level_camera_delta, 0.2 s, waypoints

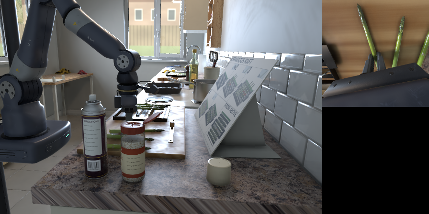R -101 259 753, 0 100 0, 15 0 -99, 12. Base. Camera 285, 0 23 97, 100 -1 0

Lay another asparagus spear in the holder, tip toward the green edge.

R500485500500500500497 B500500500
